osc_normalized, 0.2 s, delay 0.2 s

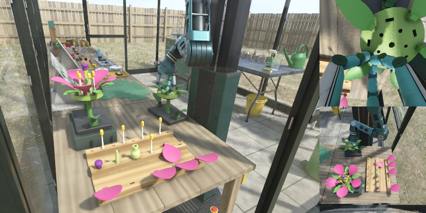R 89 -119 170, -3 -2 -100, -92 39 2, 4, tips 0 -14 151, 2 1 147, -12 7 151. Base. Camera 672 646 509, -53 -74 -41, -83 56 4

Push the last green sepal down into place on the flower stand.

[-0.001, -0.004, 0.076, 0.021, -0.012, 0.001, 0.89, 0.000, -0.007, -0.004, 0.000, 0.000, 0.000, 0.000, 0.000, 0.000, 0.000, 0.000, 0.000]
